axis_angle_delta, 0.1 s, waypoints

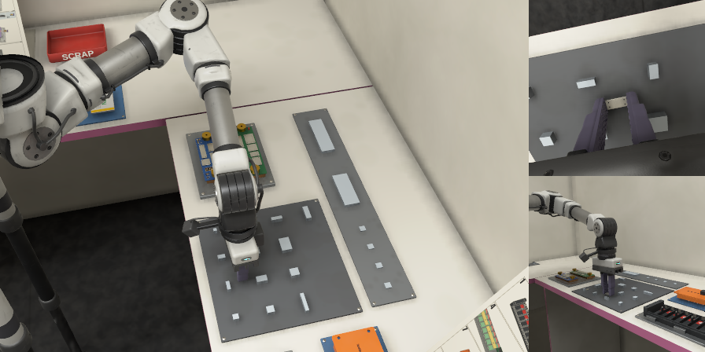R 560 -183 18, 0 0 -100, 4 100 0, 23. Base. Camera 389 -861 1018, 21 65 -73, 95 -31 0

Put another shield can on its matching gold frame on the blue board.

position: 0.1 1.2 2.7; gripper: 0.0
base: 0.0 0.0 0.0
